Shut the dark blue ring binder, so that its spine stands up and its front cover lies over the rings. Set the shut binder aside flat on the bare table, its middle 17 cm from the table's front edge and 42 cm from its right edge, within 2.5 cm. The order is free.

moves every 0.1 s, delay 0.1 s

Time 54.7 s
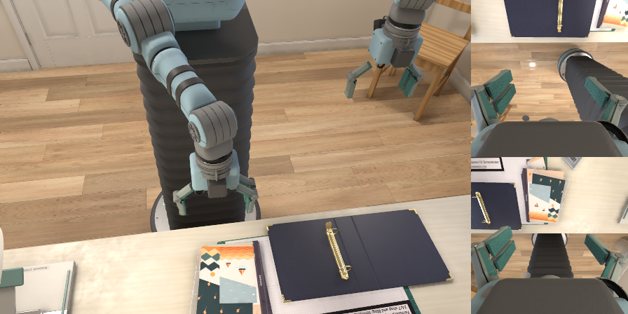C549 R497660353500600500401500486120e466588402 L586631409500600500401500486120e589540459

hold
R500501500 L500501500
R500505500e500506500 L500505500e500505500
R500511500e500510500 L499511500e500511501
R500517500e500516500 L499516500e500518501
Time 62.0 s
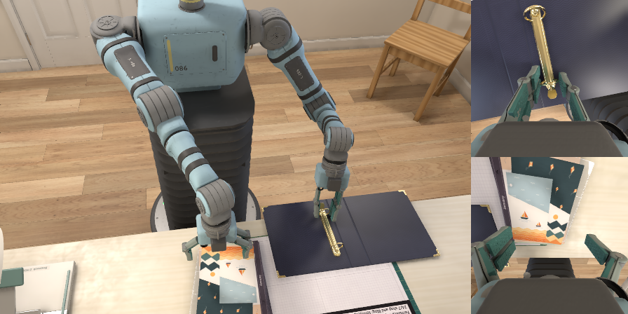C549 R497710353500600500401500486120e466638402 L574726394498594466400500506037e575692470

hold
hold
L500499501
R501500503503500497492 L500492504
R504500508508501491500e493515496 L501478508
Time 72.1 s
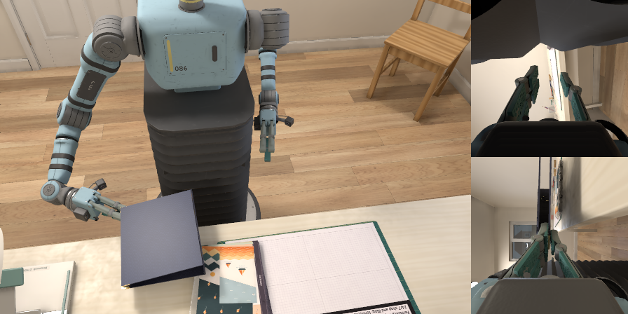C549 R432721386593499465501600500002e387694459 L535719446492512401512599511040e537668544

R464513490500508500500
R472515493501506502500
R484517496
R495518499
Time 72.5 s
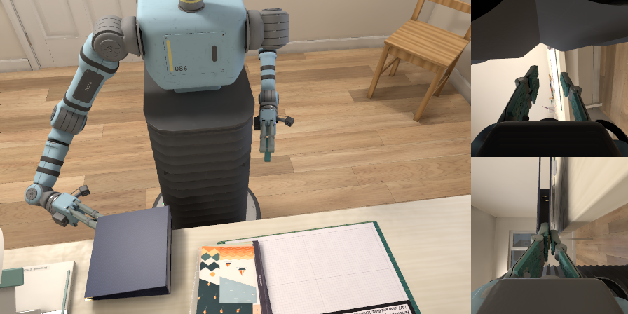C549 R417728383590501456500600500002e386692453 L535719446492512401512599511040e537668544

R500517499
R501512500500500500510
R502506500500500500504
R500503502500501500500
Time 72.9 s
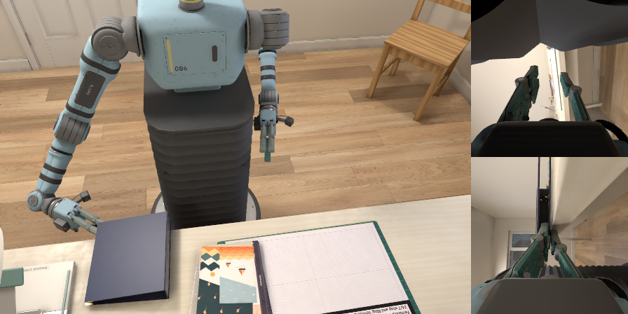C549 R417734383590500456500600500006e390692444 L535719446492512401512599511040e537668544

R496502512500504501500
R493501523500508501500
R492499530500509500500
R495499530500509499500
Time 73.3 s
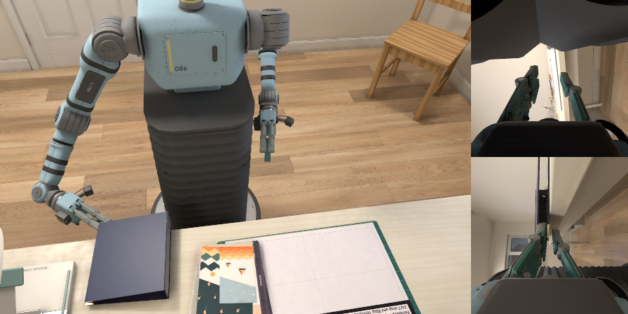C549 R415734389586501449499600500010e388693454 L535719446492512401512599511040e537668544

R507496521500511500503
R521492514501513501490
R531489509502511501500
R536487506501510501500
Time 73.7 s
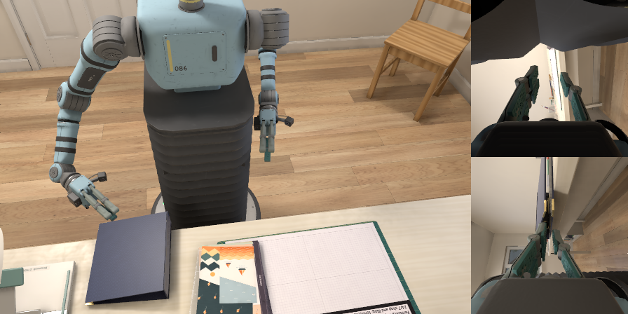C549 R421732397576503435498600502005e384690476 L535719446492512401512599511040e537668544

R537486503501509500500
R537486501501509500500
R534487497501510501500
R528489494502510502500
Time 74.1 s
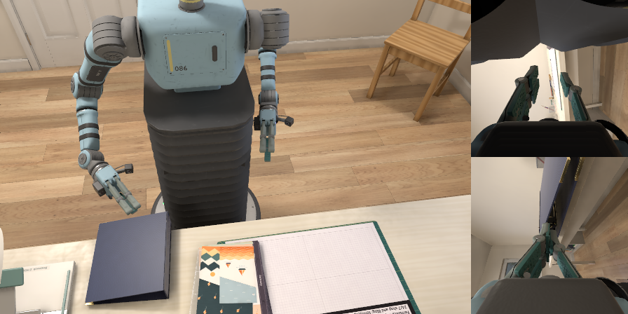C549 R437726398565505425497600504000e390690490 L535719446492512401512599511040e537668544

R516493495501507501500
hold
hold
hold
